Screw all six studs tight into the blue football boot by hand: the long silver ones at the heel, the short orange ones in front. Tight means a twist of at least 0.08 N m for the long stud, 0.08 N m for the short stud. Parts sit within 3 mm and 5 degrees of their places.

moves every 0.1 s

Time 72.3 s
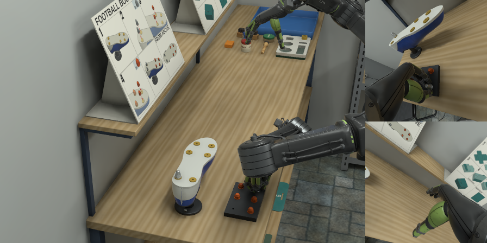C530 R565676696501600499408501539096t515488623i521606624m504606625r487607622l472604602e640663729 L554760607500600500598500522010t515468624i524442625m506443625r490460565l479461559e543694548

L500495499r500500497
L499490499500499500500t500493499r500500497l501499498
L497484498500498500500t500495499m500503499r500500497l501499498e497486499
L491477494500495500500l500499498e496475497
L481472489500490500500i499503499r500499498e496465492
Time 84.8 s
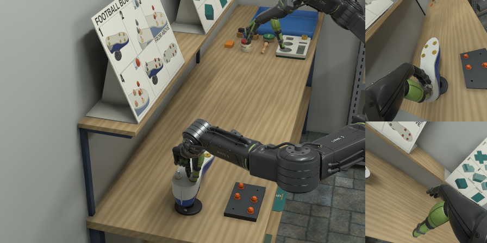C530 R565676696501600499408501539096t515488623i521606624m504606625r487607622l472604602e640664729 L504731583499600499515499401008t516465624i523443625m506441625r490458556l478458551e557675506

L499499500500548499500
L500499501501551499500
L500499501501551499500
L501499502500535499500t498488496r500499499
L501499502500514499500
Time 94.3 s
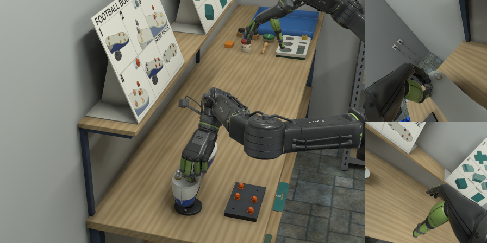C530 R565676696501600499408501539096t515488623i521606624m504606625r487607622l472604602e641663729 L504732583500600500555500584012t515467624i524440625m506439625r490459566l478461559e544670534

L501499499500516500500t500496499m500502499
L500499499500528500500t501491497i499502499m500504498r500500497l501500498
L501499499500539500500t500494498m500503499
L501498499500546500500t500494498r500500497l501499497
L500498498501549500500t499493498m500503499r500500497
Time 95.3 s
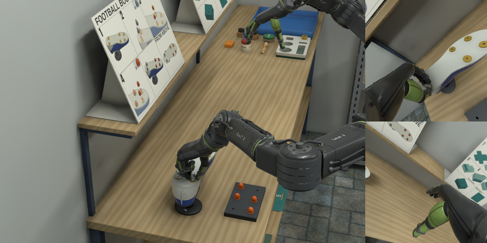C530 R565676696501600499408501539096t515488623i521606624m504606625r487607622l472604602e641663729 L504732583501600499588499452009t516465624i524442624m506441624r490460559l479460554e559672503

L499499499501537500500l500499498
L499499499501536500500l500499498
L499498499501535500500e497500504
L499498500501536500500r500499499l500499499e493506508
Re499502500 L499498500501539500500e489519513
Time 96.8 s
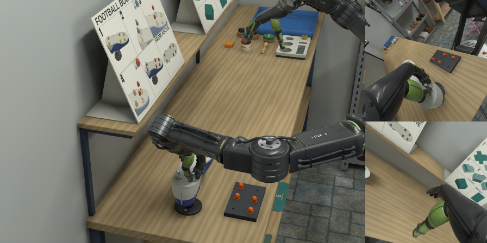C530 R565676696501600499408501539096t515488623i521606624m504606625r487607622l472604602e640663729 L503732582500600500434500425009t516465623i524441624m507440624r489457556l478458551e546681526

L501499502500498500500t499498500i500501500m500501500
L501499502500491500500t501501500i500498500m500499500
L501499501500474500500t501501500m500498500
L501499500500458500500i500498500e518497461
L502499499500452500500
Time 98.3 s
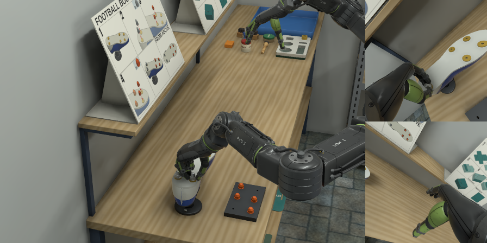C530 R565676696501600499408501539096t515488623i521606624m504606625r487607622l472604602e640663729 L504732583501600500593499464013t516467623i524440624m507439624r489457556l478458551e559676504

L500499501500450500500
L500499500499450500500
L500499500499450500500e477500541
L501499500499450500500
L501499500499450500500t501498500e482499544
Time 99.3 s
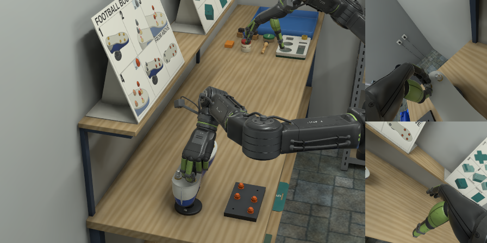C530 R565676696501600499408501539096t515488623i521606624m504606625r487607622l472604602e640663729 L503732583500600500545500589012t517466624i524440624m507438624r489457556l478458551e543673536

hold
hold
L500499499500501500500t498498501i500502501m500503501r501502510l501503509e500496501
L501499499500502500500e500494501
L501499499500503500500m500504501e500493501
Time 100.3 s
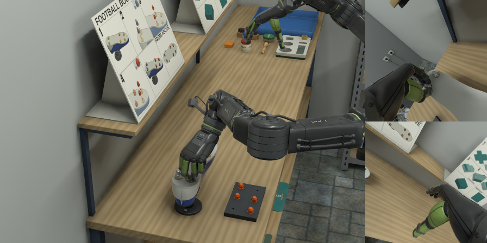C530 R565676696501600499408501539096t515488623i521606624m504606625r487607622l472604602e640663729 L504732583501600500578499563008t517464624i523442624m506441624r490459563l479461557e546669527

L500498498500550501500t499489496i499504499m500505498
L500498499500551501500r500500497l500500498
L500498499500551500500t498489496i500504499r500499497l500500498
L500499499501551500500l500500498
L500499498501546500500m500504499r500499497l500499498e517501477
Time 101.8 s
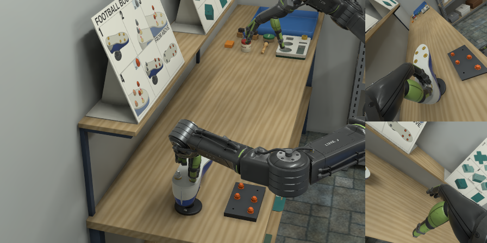C530 R565676696501600499408501539096t515488623i521606624m504606625r487607622l472604602e640664729 L504732583500600500480500402008t517464623i523442624m506441624r490458556l478458551e553680512

L499499501500551500500
L500499501500536500500
L501498501500516499500t496489496r500499500
hold
hold
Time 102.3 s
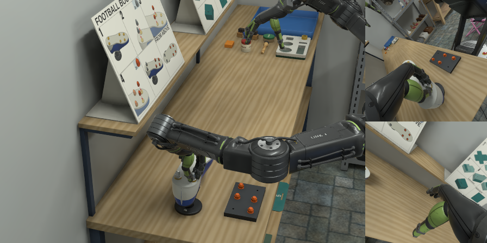C530 R565676696501600499408501539096t515488623i521606624m504606625r487607622l472604602e640664729 L503732582500600501434501425008t516464623i523442624m506441624r490457556l478458551e546681526

L501499501500497500500t496490497i499503499
L500499501500492500500t499496499i500501500m500502499e503498494
L500499501499474501500t501500500i500499500m500499500
L500499501499456501500t501502500i500497500m500498500
L501499500500449500500i500498500e523496457
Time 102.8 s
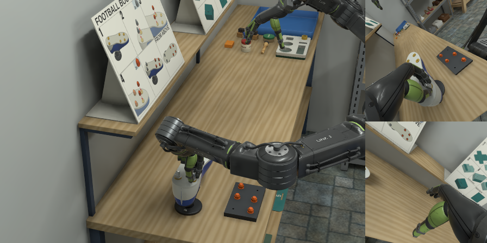C530 R565676696501600499408501539096t515488623i521606624m504606625r487607622l472604602e640664729 L503732583500600499466499406011t516466624i524440625m506439625r490457556l478458551e551681516

L501499500501449500500
L501498501501454501500
L502498501501460501500
L502499501501463500500e509491487
L501499501501464500500
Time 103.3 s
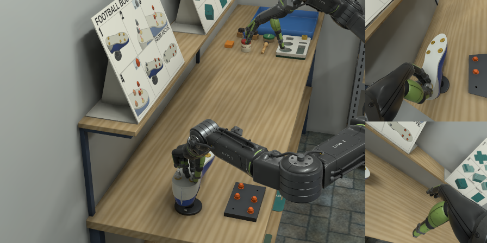C530 R565676696501600499408501539096t515488623i521606624m504606625r487607622l472604602e640664729 L504732583500600500546500411014t516468624i524439625m506439625r490457556l478458551e560677502

L501498500500464500500t500499499
L501499500500463500500
L501499501500461500500
L500499500500458500500
L499499500500454500500
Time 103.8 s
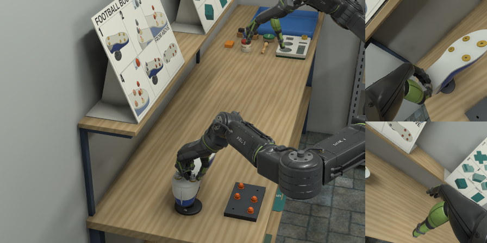C530 R565676696501600499408501539096t515488623i521606624m504606625r487607622l472604602e640664729 L504732583501600500593499464013t516467623i524439625m506439624r490457556l478458551e559676504

L499499500500450501500
L500499500499446501500e475501539
L501499500499445500500t501498500
L501498501500445499500e478502547
L501499500500445499500e481498548
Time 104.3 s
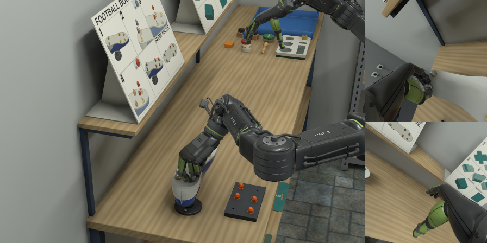C530 R565676696501600499408501539096t515488623i521606624m504606625r487607622l472604602e640664729 L504732583500600501581499558014t516468623i524440625m506439624r490457556l478458551e547677524

Re500500500 L501499500499453499500e487491542
L502499500498475499500t500498500
L502499499499492500500t500499500
L502499498500499500500t499500500
hold
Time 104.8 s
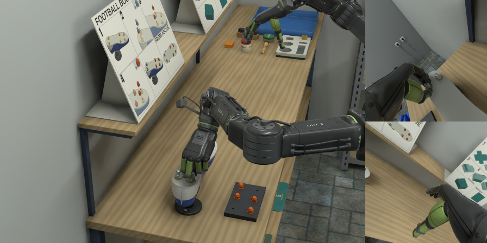C530 R565676696501600499408501539096t515488623i521606624m504606625r487607622l472604602e640664729 L504732583500600500549500587012t517466623i524440625m506438625r490457556l478458551e544675534

Lt498504501i500503501m501503501r500503510l501502509
L500499500500501500500t498503501e500495501
L500499499500502500500t499502500i500499500m500499500e500492501
L501498499500503500500t500494499i499501499m500501499r500500502l500500502e500492501
L501499500500508500500t501488497i499503498m499504498r500500497l500500497e501494497
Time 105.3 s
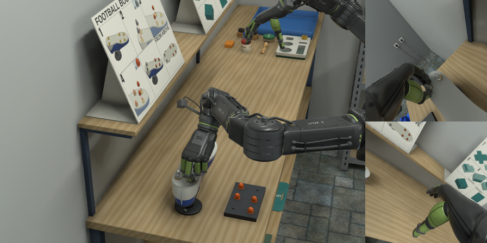C530 R565676696501600499408501539096t515488623i521606624m504606625r487607622l472604602e640664729 L503732583500600500552500586013t515468624i524441625m506439625r490460566l479461559e544672534

L501499500500520500500t501485496i499506498m500507497l501500497
L501499499500532500500t500489497m500505498
L501499498500542500500t500491497r500500497l501499498
L500499498500547500500t500490497l500500498
L500499498500549500500t500488496m500505498r500500497l500500498
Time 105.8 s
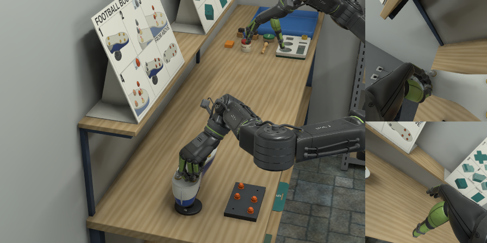C530 R565676696501600499408501539096t515488623i521606624m504606625r487607622l472604602e640664729 L504732583500600500592500538008t516465624i523443624m506441624r490460561l479460555e549671520

L500499499501550500500r500500497l500500498
L500499499501551500500l500499498
L500499499500549500500r500499498l500499498e520500472
L500499499500544500500
L500499499501540500500
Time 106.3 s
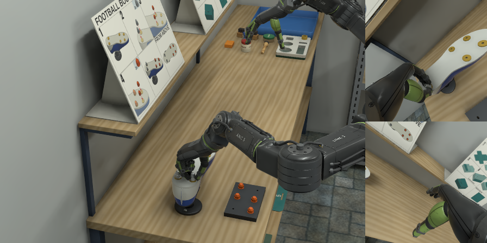C530 R565676696501600499408501539096t515488623i521606624m504606625r487607622l472604602e640664729 L504732583500600499587499450008t517465624i523443624m507441624r491459558l479459553e560672503

L500499499501538500500t499488496r499499499l500499498
L500499499501536500500
L500499499501535499500
L500499499500536499500m499505498r500499499
Re500499500 L499499500500539500500e488518515
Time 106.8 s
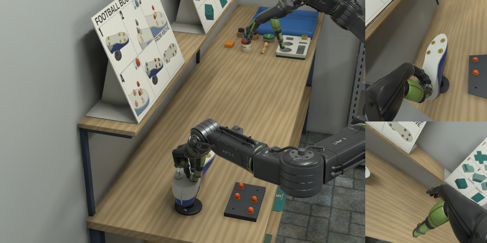C530 R565676696501600499408501539096t515488623i521606624m504606625r487607622l472604602e640664729 L504732583500600499535499406008t517465624i523442624m507441624r490458557l478458551e559675503

L500499500501542500500
L500499499501546499500
L500499500500549499500
L500499501500550499500
L501499501500543499500t497489496r500499500
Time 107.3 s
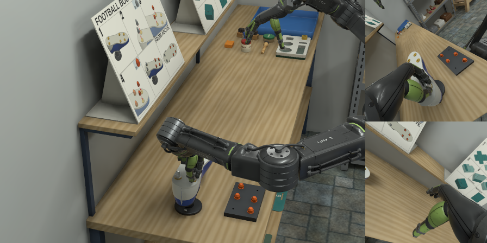C530 R565676696501600499408501539096t515488623i521606624m504606625r487607622l472604602e640664729 L503732582500600500451500413008t517464623i524442625m506441624r490458556l478458551e549681520

L501499501500523499500
hold
L501499500500501500500
hold
L501499501
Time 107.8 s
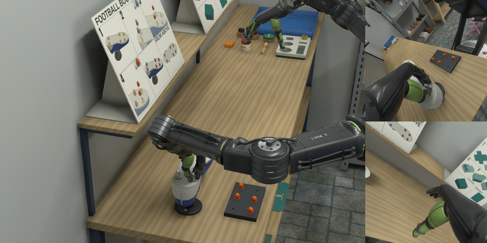C530 R565676696501600499408501539096t515488623i521606624m504606625r487607622l472604602e640664729 L503732582500600501434500425008t516464623i523442625m506441624r490457556l478458551e546682526

Lt499494498i499503499m500503499
L501499501500497500500t500499500i500501500m500501500
L501499501500487500500t500502500i500498500m500498500
L501499500499468500500t500502500i500497500m500497500e512499471
L501499500500454500500
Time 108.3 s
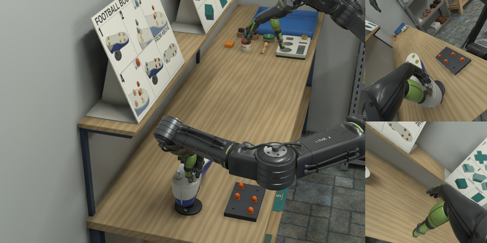C530 R565676696501600499408501539096t515488623i521606624m504606625r487607622l472604602e640664729 L503732583500600499462499407013t516467624i524439625m506439624r490457556l478458551e549682520

L502499499500449501500i500499500m500499500e523495458
L502499499501450501500
L501498500501455501500i500501500
L501499501501460500500
L501499501501462500500e508492489
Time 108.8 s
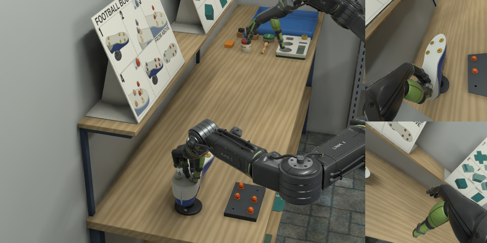C530 R565676696501600499408501539096t515488623i521606624m504606625r487607622l472604602e640663729 L503732583500600500545500411014t516467624i524439625m506438624r490457556l478458551e560679503

L502499501500463500500
L502498500500463500500
L501498500500461500500
L500498500500459501500
L499499500500457501500
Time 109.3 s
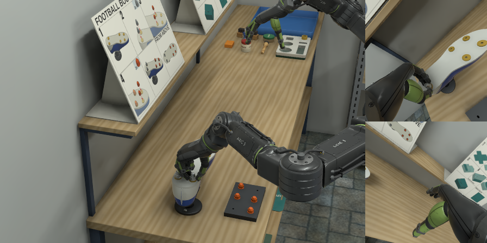C530 R565676696501600499408501539096t515488623i521606624m504606625r487607622l472604602e640664729 L504732583500600500593500463014t516468624i524439625m506439624r490457556l478458551e560677503

L500500501500452500500
L500499501500448500500
L500498501500447500500e476501540
L501499500500446500500
L501499500499446500500e480502546
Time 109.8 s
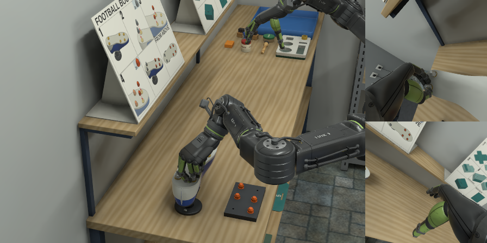C530 R565676696501600499408501539096t515488623i521606624m504606625r487607622l472604602e640664729 L503732583500600501582499557015t515469624i524439625m506438624r490457556l478458551e549678520

L502500500499450499500t501498499e483492545
L502499500499469499500t501497499
L501498500499489500500
Lt500499500
hold
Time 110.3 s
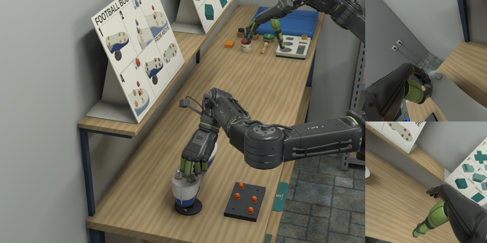C530 R565676696501600499408501539096t515488623i521606624m504606625r487607622l472604602e640664729 L504732583500600500556500583013t516467623i524439625m506438624r490457556l478458551e544677532

Lt499500500
hold
Lt499503501i500503501m501503501r500503510l501503509e499496501
L501499499500501500500
L501499499500502500500t499503501m500503501e501493500
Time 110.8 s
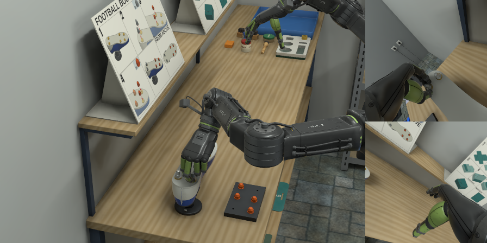C530 R565676696501600499408501539096t515488623i521606624m504606625r487607622l472604602e640663729 L504732583500600500557500582013t515469624i524441626m507440625r490460565l479461558e544675532

L501500499500503500500t500495499i500501499m500501499r500500502l500500502e500491501
L501499500500510500500t501489497i499503498m499503498r500499498l500499498
L501498500500522500500t501485496i499505497m500504497r500500497l501500497
L501499499500534500500t500490497i499504498r500500497l501500497
L500499499501543500500i499505499m500505498r500500497l501500497
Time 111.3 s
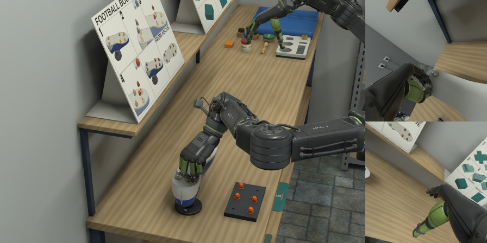C530 R565676696501600499408501539096t515488623i521606624m504606625r487607622l472604602e640664729 L504732583501600499584500554009t517466624i524442625m506441624r490460563l479461556e547673525

L499498500501548500500t499490497r500500497
L499498501500549500500t497489497i499507498r500500497l500500498
L500499500500549500500r500500497l500500498
L501499500501549500500t498488496l500500498
L501499499501547500500t500488496i499505498r500499497l500499498e518499477
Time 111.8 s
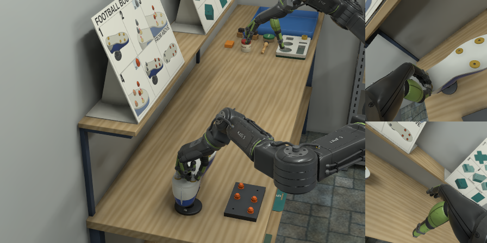C530 R565676696501600499408501539096t515488623i521606624m504606625r487607622l472604602e640664729 L504732583501600499594499465008t515466624i524443625m506442624r491460559l479461553e557674506

L501499499501542500500
L501499500501539500500
L500499500501537500500
L500499500500537500500r499499499l500499499
L500499500500538500500
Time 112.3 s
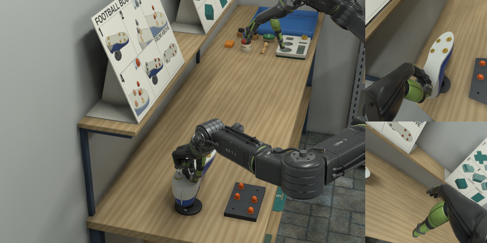C530 R565676696501600499408501539096t515488623i521606624m504606625r487607622l472604602e640664729 L504732583501600500547499412008t515465624i524443625m506442624r490459557l479459551e561675502

Re499500500 L500499500500540500500e490513513
L501499500500542500500
L501499499500545500500t499489496r500498499l500499500
L501499500500548500500
L501499500500550500500
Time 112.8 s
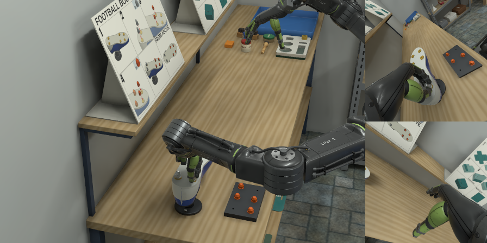C530 R565676696501600499408501539096t515488623i521606624m504606625r487607622l472604602e640664729 L503732583500600500466500406008t516465623i524442625m506442624r490457556l478458551e552680513

L501499500500548499500
L502499500499531499500
L502499500499512500500
hold
Lt498493498i499504499m500502500
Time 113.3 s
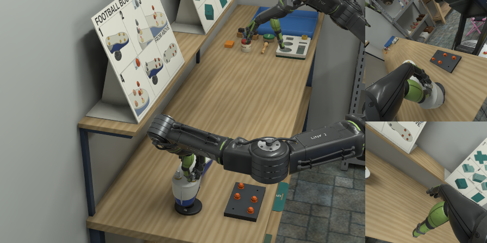C530 R565676696501600499408501539096t515488623i521606624m504606625r487607622l472604602e640664729 L503732583500600501434501425008t515465623i524443625m506442624r490457556l478458551e546682526

hold
hold
L501499500499498500500t499496499i499502499m500501500
L501500500499492500500t500499500i500500499m500500499
L501500499500474500500t500501500i500498500m500498500e510498475
L501500499500456500500t500502499i500497500m500497500
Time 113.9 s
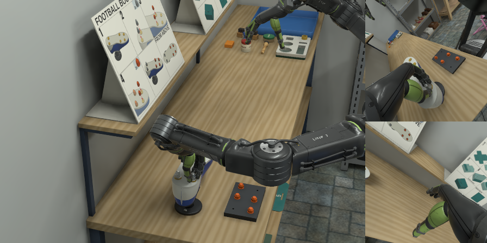C530 R565676696501600499408501539096t515488623i521606624m504606625r487607622l472604602e640664729 L503732583500600500449500414011t515467624i524442625m506441624r490457556l478458551e548681521

L501499499500449501500
L501498499500448501500i500499500e523493462
L501498500501453501500t501500500
L501498501501459501500
L502499501501462500500
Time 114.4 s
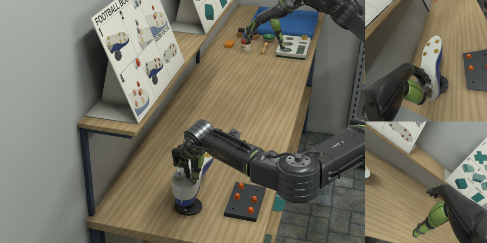C530 R565676696501600499408501539096t515488623i521606624m504606625r487607622l472604602e640664729 L504732583500600499535499406014t515468623i524439625m506439624r490457556l478458551e559678503

L501499501501463500500
L501499500500463500500i500499500r500501501l500501501
L501499500500462500500t500501501i500498500m500499501r500501502l500500503
Re500500500 L501498501500458501500m500498501r500503503l501502505e493512508
L500499500500455501500r500502503
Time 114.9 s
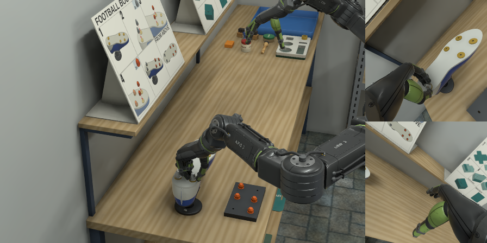C530 R565676696500600499408501539096t515488623i521606624m504606625r487607622l472604602e640664729 L504732583500600500588500453015t515469624i524438625m506439625r490458558l478459554e560679502

L499500499500468500500r500502503
L499498500500487500500l500500502
Lt500501500r500500502l500500502
Lr500500502
Lr500500502
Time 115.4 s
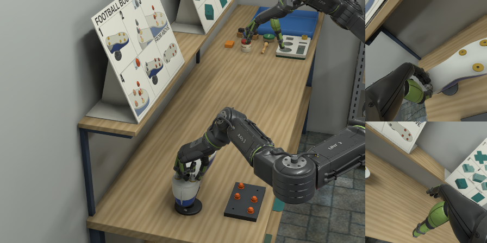C530 R565676696501600499408501539096t515488623i521606624m504606625r487607622l472604602e640664729 L504732583500600500598500480018t515470624i524437625m506437625r490460562l478460557e557681506

Lr500500502l501500501
Lt500496500i500504500m501504500r500500504l501501502
hold
L502500500500502500500t500496500m500505500
L502499500500503500500t500498499i499499500m500500499
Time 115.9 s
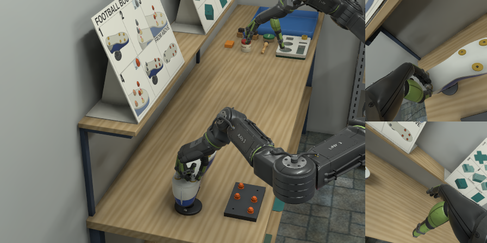C530 R565676696501600499408501539096t515488623i521606624m504606625r487607622l472604602e640664729 L504732583500600500598500478012t515468625i524441625m507441625r490460566l479461560e558681506

L501499499500508500500t500494498i499501500m500501499r500499498l500500498
L501499499500520500500t501490497i499503499m500504498r500500497
L501499499500530500500t500491498i499503499m500503499l501500497
L501499500500536500500t500491497m499504498r500500497l501499497
L501499500500538500500t499491497i499503499m499505498r500500497
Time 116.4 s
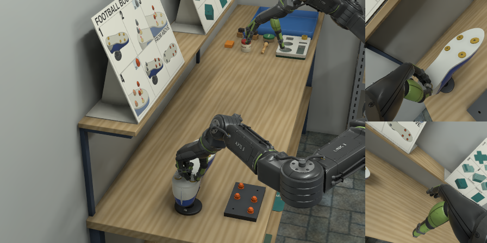C530 R565676696501600499408501539096t515488623i521606624m504606625r487607622l472604602e640664729 L504732583501600499581499441010t517465624i523440625m506440625r490460563l479461557e561680502

L501499500501539500500t499492498m500504498l500500498
L501499500501539500500t499492497m500505498r500500497l500500498
L501499501500540500500t498491497i500505498l500500498
L502499501500543500500t497490496r500499497l500499498
L502499501500545500500t496494498i499505498m501502499l500499498
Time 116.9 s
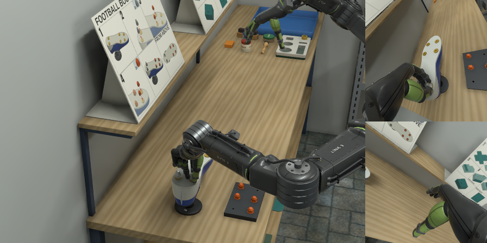C530 R565676696501600499408501539096t515488623i521606624m504606625r487607622l472604602e640664729 L503732582500600500519500402009t517465623i524439625m505442624r490460559l479460553e558682505

L503499502500547500500t497493498r500499498
L504499501500547500500t500493498i498508498m501501499l500499498
L504499500500547500500t502492498i499507498r499499499
L504499500499539499500t502490497i499508498m500504499l500499499e482498540
L503499500499520500500r499499499e491497522
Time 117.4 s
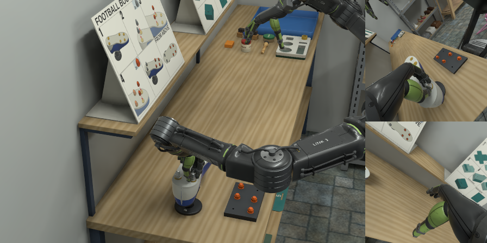C530 R565676696501600499408501539096t515488623i521606624m504606625r487607622l472604602e640664729 L503732583500600501440501420008t513465623i523441625m506443624r490458557l478459551e547685524

L503499499t503489497r500499499
Lt503488496m500502499r500498499
hold
Lt502493498i499504499m500501500r500499500
L503499499t500499500i500501500m500501500r500501500
L503499499499496500500t500502500i500498500m500498500
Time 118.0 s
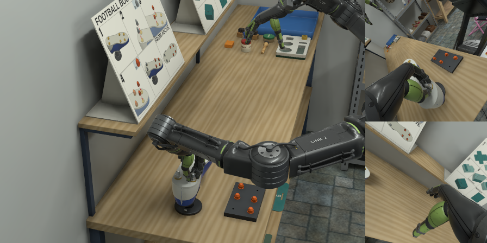C530 R565676696501600499408501539096t515488623i521606624m504606625r487607622l472604602e640664729 L503732583500600501436501423008t513466624i523441625m506444624r490457556l478458551e547685526

L503499499499489500500t500503500i500497500m500496500
L502499499499479500500i500497500
L501500499499466500500
L501500499499457501500e519496463
L501499499500454501500
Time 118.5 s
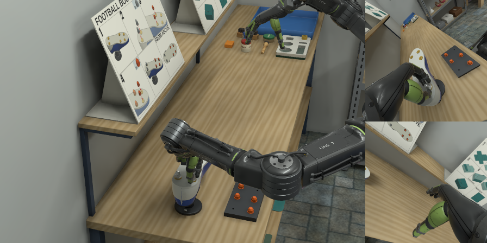C530 R565676696501600499408501539096t515488623i521606624m504606625r487607622l472604602e640664729 L504732583500600499480499402015t513469624i523438625m506440624r490458556l478458551e553684513

L501498500501455501500
L501498500501457501500
L500498500500459501500
L500499500500461501500t501500500m500498500r500502502l500501501
L501499500500462500500t501501500i500499500m500497501r500502506l501502505
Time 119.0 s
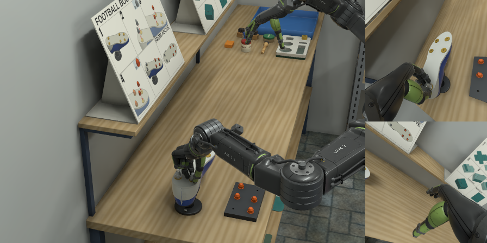C530 R565676696501600499408501539096t515488623i521606624m504606625r487607622l472604602e640664729 L504732583500600499556499417015t513469624i523438625m506440624r490458556l478458551e561681502

L501498500501468500500l500501504
L501498501501477501500t501501501l500501503
L500499500500487501500r500500502l500500502
Lm500498500r500500502
Lm500497501r500500502
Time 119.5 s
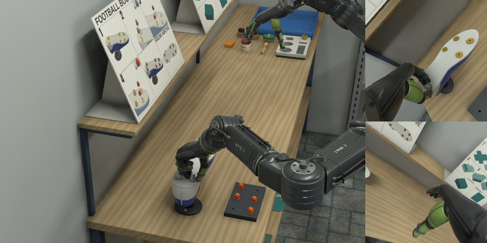C530 R565676696501600499408501539096t515488623i521606624m504606625r487607622l472604602e640664729 L504732584500600500581500442017t514470625i523437625m506439624r490460563l478460556e561681502

L499500498500499500500l501500501
Lm500496501
Lm500496501l500500501
Lt501496500i500501501m500499502r500500502l500501503
Lt501494500i500504500m500502501
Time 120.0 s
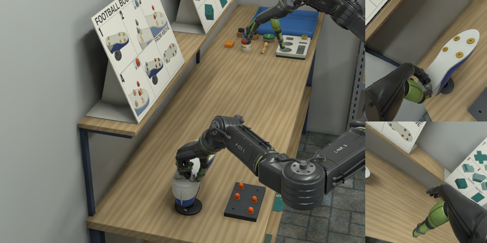C530 R565676696501600499408501539096t515488623i521606624m504606625r487607622l472604602e640664729 L504732583499600500582501442015t515468625i523437626m506439625r490460565l478461559e561681502

Lt500494500i500505500m500503501r500500502
Lt500499500i500506500m500505500
Li500505500m500501500
Li500506500m500500499
Lt500491498i500503499m500504498
